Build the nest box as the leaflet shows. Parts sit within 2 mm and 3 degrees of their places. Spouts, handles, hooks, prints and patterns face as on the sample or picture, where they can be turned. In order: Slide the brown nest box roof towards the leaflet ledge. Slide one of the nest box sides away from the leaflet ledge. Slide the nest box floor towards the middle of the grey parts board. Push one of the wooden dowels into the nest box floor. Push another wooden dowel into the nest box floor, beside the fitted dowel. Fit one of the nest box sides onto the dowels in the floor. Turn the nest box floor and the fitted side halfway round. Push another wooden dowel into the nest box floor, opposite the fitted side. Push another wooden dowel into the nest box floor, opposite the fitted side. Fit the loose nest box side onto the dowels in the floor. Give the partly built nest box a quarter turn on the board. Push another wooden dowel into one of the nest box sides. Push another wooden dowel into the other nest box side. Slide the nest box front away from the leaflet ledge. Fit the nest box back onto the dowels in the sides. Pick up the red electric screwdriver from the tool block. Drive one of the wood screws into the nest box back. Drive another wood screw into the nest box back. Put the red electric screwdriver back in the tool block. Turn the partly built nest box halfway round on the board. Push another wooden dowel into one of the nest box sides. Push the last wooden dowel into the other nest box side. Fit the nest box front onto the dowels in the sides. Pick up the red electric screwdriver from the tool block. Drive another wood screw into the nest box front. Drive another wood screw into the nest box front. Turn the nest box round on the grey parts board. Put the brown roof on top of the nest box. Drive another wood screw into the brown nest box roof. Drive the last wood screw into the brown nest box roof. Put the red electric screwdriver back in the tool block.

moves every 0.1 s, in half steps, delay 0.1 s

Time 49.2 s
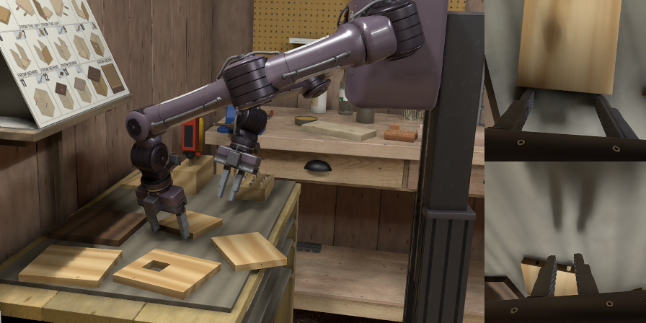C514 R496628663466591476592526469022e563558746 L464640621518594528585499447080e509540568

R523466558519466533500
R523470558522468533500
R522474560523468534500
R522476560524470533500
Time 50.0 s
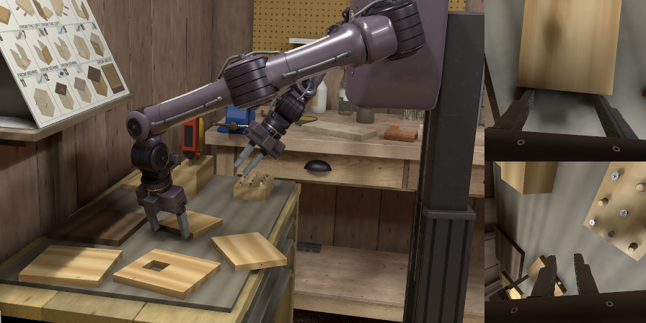C514 R505618688437576482572565524022e584532763 L464639621518594528585499447080e509540568

R520492553538476529500
R521496548538478529500
R521496548540478528500
R521498546541480523500
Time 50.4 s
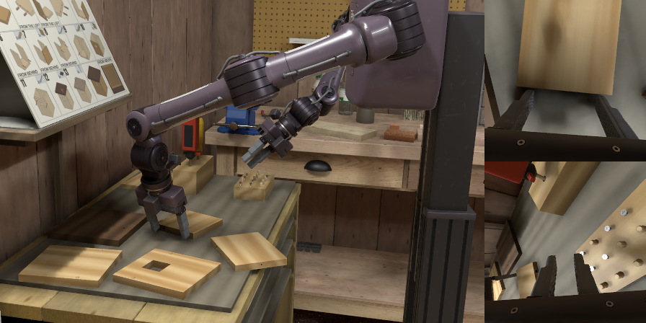C514 R509616700425565488550567554022e588526764 L464640621518594528585499447080e509540568

R521500543542482522500
R522500541544482523500
R522500538544482523500
R520502537545484522500
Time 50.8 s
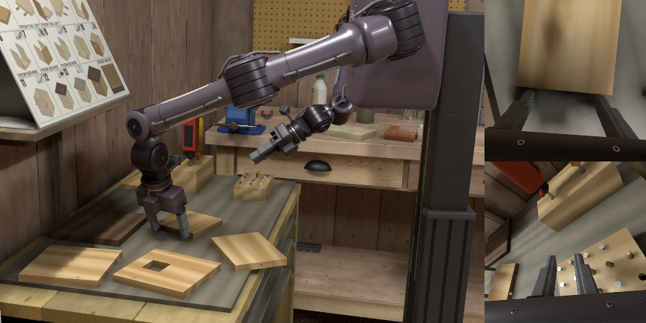C514 R514616710416554495529553580022e590527764 L464640621518594528585499447080e509540568

R520504537546484520500
R522504536545486519500
R522504536543486518500
R517508529540488515500
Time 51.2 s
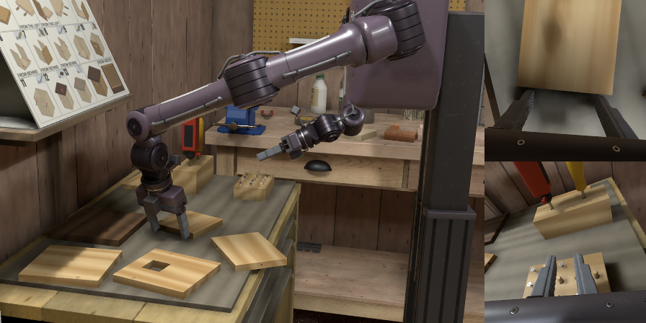C514 R518617719409541501512525596022e591532763 L464640621518594528585499447080e509540568

R514514523533492514500
R508516515522494509500
R502514507512498505500
hold
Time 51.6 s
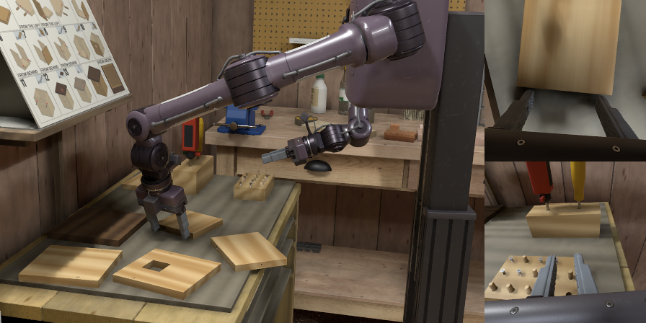C514 R521620724405532503504502600022e592537761 L464640621518594528585499447080e509540568

R500502497
hold
hold
R499502499
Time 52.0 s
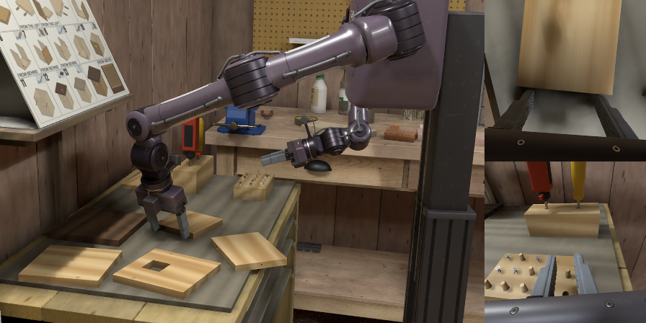C514 R521622724405531504504500600022e592539760 L464640621518594528585499447080e509540568

R494506500500498500500
R490514502
R489518501
R491520498e488514495
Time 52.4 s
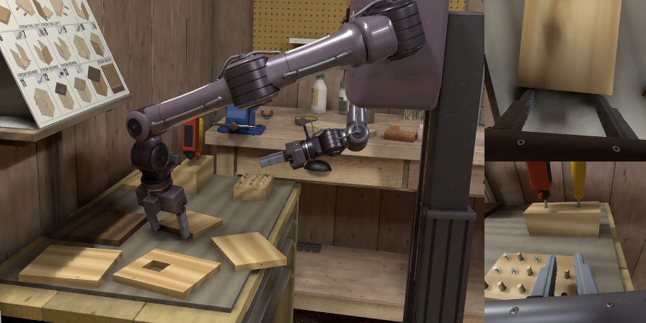C514 R519623725405531503503500600022e592540760 L464640621518594528585499447080e509540568

R497518497
R501512499
R503508497501500499478
hold
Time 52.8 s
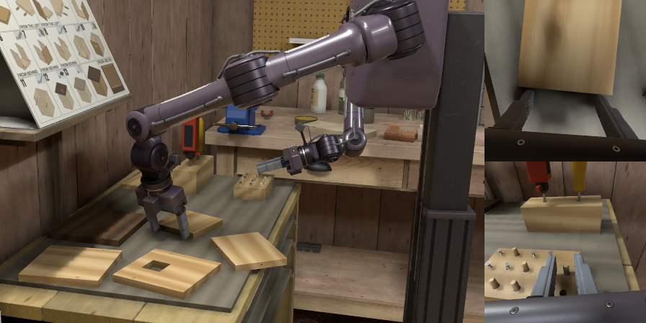C514 R518628725405531503503500600022e591543759 L464640621518594528585499447080e509540569

R501500499
hold
hold
hold
